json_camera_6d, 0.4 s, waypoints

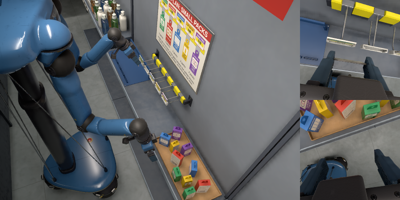R 6 240 1114, 24 58 78, 25 74 -62, 94. L -84 -246 1399, 48 47 74, 39 64 -66, 59. Base. Camera 1988, 4 -65 -76
{"right": {"position": [0.006, 0.240, 1.114], "rotation": [0.938, -0.345, -0.032, 0.251, 0.741, -0.623], "gripper": 0.094}, "left": {"position": [-0.084, -0.246, 1.399], "rotation": [0.785, -0.606, -0.125, 0.392, 0.644, -0.657], "gripper": 0.059}, "base": [0.000, 0.000, 0.000]}

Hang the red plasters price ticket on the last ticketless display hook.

{"right": {"position": [0.006, 0.240, 1.114], "rotation": [0.938, -0.345, -0.032, 0.251, 0.742, -0.622], "gripper": 0.094}, "left": {"position": [-0.036, -0.221, 1.362], "rotation": [0.787, -0.604, -0.124, 0.390, 0.643, -0.660], "gripper": 0.050}, "base": [0.000, 0.000, 0.000]}
